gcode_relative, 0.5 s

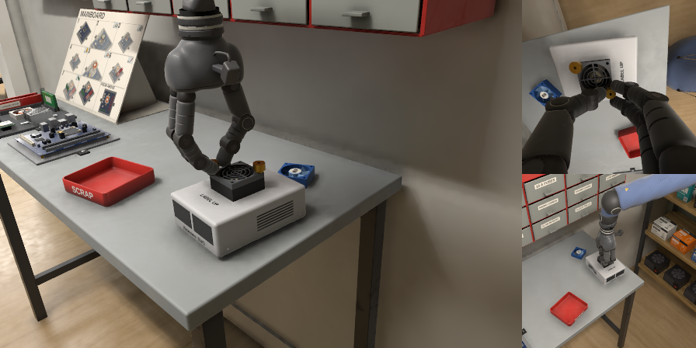R 638 -530 875, 1 1 -100, -78 62 0, 5, tips 0 -16 176, 15 11 178, -15 12 179. Base. Camera 96 -845 1140, 83 36 -43, 38 -92 -5

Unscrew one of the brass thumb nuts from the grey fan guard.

G91 G1 X0.4 Y2.2 Z-0.4 A-0.9 B-0.2 C51.8 S0.0
